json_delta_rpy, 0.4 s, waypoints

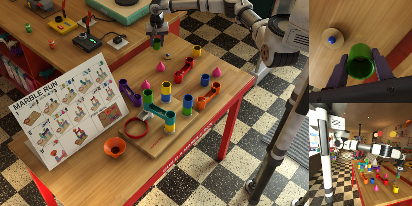R 833 -230 69, 1 -1 -100, 85 52 0, 41. Base. Camera 207 993 1145, 31 -59 -74, -89 -46 0

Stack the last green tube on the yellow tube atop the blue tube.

{"arm": {"position": {"x": -85.7, "y": 129.0, "z": 59.5}, "rotation": {"roll": 0.3, "pitch": 0.3, "yaw": 0.0}, "grip": 0.28}, "base": {"forward": -0.1, "left": 0.2, "turn_left": 0.0}}
